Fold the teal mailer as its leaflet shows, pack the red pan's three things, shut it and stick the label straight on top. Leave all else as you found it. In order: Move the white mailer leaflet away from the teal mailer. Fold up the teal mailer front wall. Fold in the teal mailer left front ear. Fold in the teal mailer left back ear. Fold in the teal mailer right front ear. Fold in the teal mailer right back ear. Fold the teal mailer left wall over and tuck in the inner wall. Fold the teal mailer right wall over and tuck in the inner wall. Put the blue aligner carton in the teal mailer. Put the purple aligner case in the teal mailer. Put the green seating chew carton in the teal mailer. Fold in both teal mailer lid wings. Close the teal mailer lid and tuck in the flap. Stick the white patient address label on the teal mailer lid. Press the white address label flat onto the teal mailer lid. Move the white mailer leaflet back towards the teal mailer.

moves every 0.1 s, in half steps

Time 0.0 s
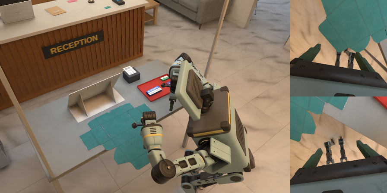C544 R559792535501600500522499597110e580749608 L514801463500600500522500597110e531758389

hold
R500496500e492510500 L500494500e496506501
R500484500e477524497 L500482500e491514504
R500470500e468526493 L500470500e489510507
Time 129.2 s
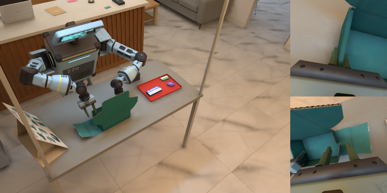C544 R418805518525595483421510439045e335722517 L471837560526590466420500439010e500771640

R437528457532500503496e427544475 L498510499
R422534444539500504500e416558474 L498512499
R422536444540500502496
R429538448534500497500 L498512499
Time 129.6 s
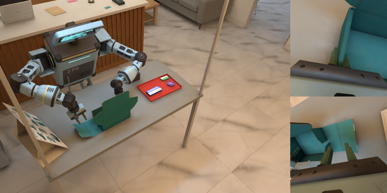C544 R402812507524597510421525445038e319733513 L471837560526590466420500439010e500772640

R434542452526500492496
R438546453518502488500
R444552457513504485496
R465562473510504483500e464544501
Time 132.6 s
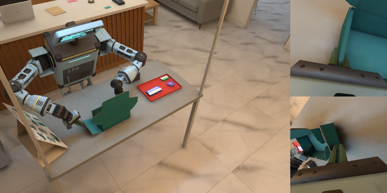C544 R400821506547584526428554457006e306747512 L471837559526590466420501440010e500771640

R432558451508500496500e458542507
R457566467
R485568487501500498500
R515554511
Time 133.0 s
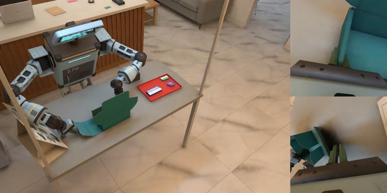C544 R393834501549582529429557459006e301755512 L471837559526590466420500440010e500771640

R537530527
R550514536500500500500
R550504536e540494492
R537484527
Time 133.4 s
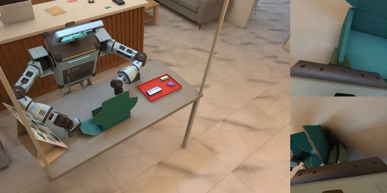C544 R403837508549582529429557459006e308757511 L471837559526590466420500440010e500771640

R526466519
R524456515
R527456517498502499500
R534456525495506496500
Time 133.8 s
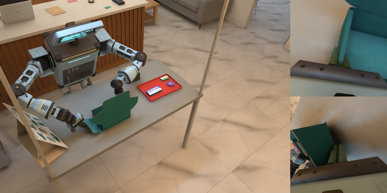C544 R407829511549582528429557459005e311752510 L471837560526590466420500439010e501772640

R542458530491508491500
R549460538488508489500e523450502
R550468541488508489507
R542480530490508493500e535462503
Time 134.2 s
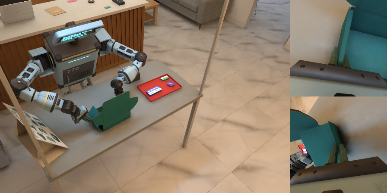C544 R416820519556581516429557459012e315742511 L471837560526590466421501439010e500771640

R539488528492508494513e533482502
R536496521494506495500e527500500
R530502517497504498509e521512498
R522506511498502499500
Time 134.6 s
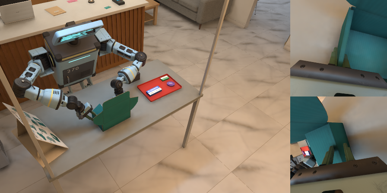C544 R423819523559580510429557459030e321740511 L471837560527590466421501439010e500771640

R516506509500500500509
R514506508
R513506507500500500500
R508506503
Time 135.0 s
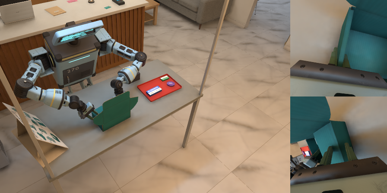C544 R425820525559580510429557459040e324741511 L471837560527590466421501439010e500771640

hold
hold
hold
R510516500478496524507
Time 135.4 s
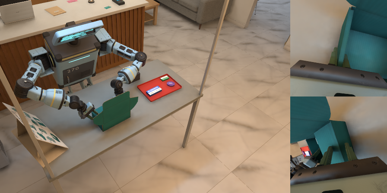C544 R425821525557581509428555458040e325741511 L471837560527590466421501439010e500771640

R520528500454494546506
R522538501444492553500e633468534
R511548498443492548488e627496540
R496552495455496532500e584520526
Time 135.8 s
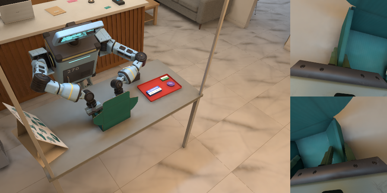C544 R428827525529594480420512441035e349735517 L471837560526590466421500439010e500772640

R496552495470498511490e539536508
R493538490486498502483e511534498
R492522494497498500490
R490522493500500503490
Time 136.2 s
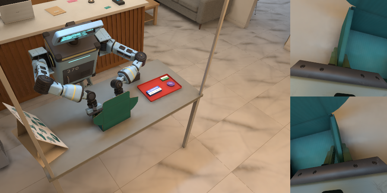C544 R427832524526591468421502439023e353739518 L471837560527590466421501439010e500772640

R489522492499500504490
R489522492499500504490
R490522493498500506490
R492522494498500506491
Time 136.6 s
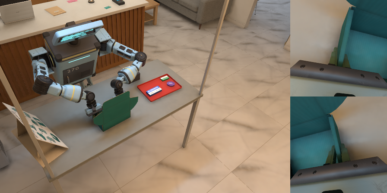C544 R427832523527591468421502439014e352739517 L471837560526590466421501439010e500772640

R494522495498502506492
R495520496499502504493
R498520499500500503495
R498520499500500503495
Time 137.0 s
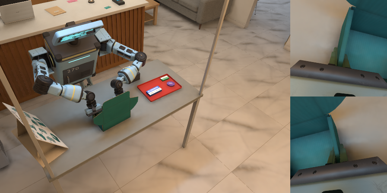C544 R426832523525591467421500439009e352739517 L471837560527590466421501439010e500772640

R498520499500500503497 L497512498498500499507
R498520499500500500500
hold
R500522497498500499500
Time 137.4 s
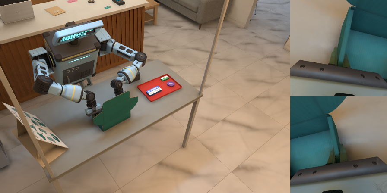C544 R426832523525591467421500439009e352739517 L471837560527590467421501439010e500772640

R500524497497500498500 L497514498
R500532497495500496507 L497518498
R498542499494500495500e504540495 L497522498
R500542500e496544492 L497526498
